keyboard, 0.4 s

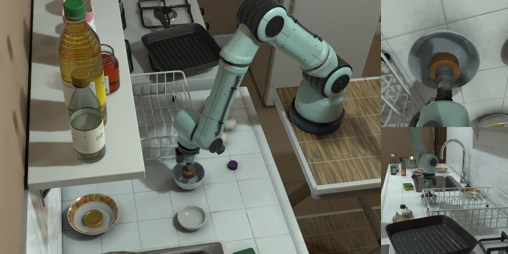R 40 1335 1165, 0 100 0, 17 0 -98, 0. Camera 2257, 2 70 71, 100 -3 0

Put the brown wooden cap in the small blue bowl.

> f31 w1
